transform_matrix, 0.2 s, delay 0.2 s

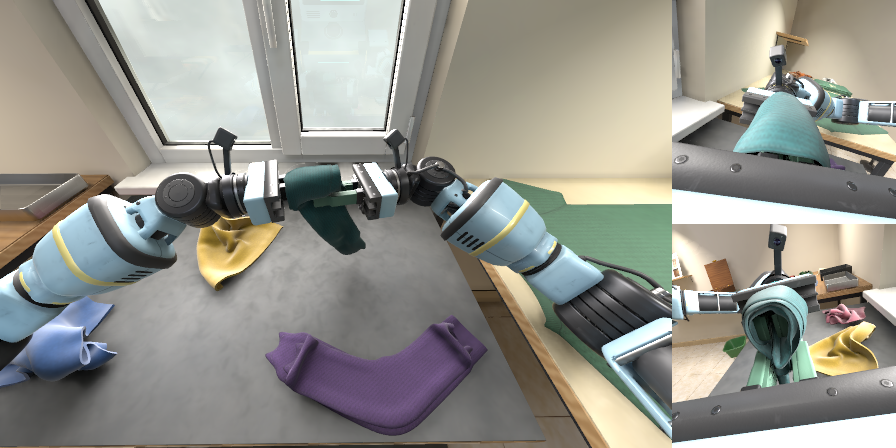R 561 29 377, -20 98 -1, 98 20 -1, 15. L 561 18 408, 21 -98 5, -98 -21 1, 4. Base. Head 0 43. Camera 242 0 608, 73 0 -68, 0 -100 0
right matrix: 0.005 0.981 -0.195 0.561 0.011 0.195 0.981 0.029 1.000 -0.007 -0.010 0.377; gripper: 0.015
left matrix: -0.001 -0.978 0.207 0.561 0.052 -0.206 -0.977 0.018 0.999 0.010 0.051 0.408; gripper: 0.004
base: 0.000 0.000 0.000
head: -0.001 0.750

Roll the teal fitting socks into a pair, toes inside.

right matrix: 0.002 0.980 -0.199 0.561 0.005 0.199 0.980 0.029 1.000 -0.003 -0.004 0.378; gripper: 0.008
left matrix: 0.006 -0.979 0.203 0.561 0.050 -0.203 -0.978 0.018 0.999 0.016 0.048 0.409; gripper: 0.009
